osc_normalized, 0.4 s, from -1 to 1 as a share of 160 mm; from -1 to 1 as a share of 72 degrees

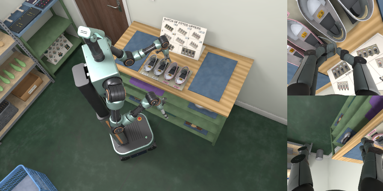R 362 -254 200, 37 0 -93, 26 96 10, 126, tips 0 -75 146, 12 74 147, -12 74 147. L 566 242 145, 9 11 -99, 10 99 12, 3, tips 0 10 145, 12 -10 146, -12 -10 146. Base. Camera 157 -976 1726, 5 50 -86, 94 -33 -14

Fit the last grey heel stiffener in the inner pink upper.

[0.000, -0.002, 0.000, 0.000, 0.000, 0.000, -1.00, 0.000, 0.000, 0.000, 0.000, 0.000, 0.000, 0.000, 0.000, 0.000, 0.248, -0.278, -0.068, 0.045, 0.029, -0.444, 1.00, 0.000, 0.000, 0.000, 0.000, 0.000, 0.000, 0.000, 0.000, 0.000, 0.000, 0.000, 0.000]
